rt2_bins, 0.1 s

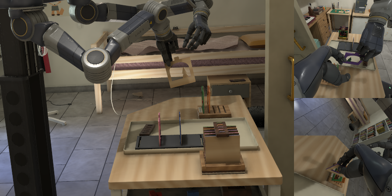R 487 80 1074, 21 6 -98, -24 97 0, 0, tips 15 38 125, 24 52 126, 6 54 125, -10 42 56, -22 42 51. L 539 190 1120, -44 -39 -81, -66 75 1, 36, tips 15 -21 125, 23 -73 126, 7 -73 125, -10 -40 66, -21 -39 60. Base. Camera 1021 -1679 1446, -32 91 -27, 95 32 -6

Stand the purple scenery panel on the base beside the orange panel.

0 122 133 131 127 127 141 255 128 128 128 128 128 128 128 128 128 128 128 128 128 128 128 127 128 131 128 127 119 158 128 128 128 128 128 128 128 128 128 128 128 128 128 128 128 128 128 128
